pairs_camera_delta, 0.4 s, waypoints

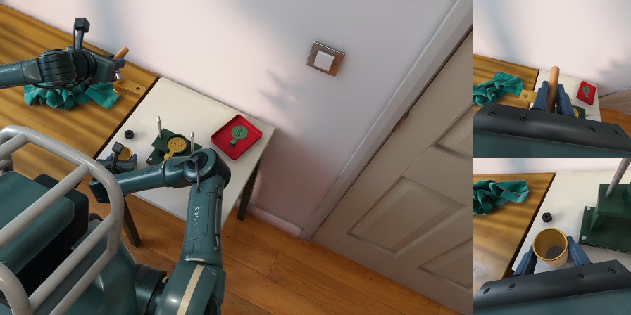R -338 1 1213, -3 -37 93, 100 5 5, 55. L -298 -238 1000, 28 -28 92, 90 41 -15, 17. Base. Camera 1138, 9 -49 -87

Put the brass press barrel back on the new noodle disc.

R: position x=+0 y=-3 z=-5 rotation rx=+0.0 ry=-0.1 rz=+0.0 grip=-11 | L: position x=+0 y=+0 z=-1 rotation rx=+0.1 ry=+0.0 rz=+0.0 grip=-15 | base forward=+0 left=+0 turn_left=+0.0
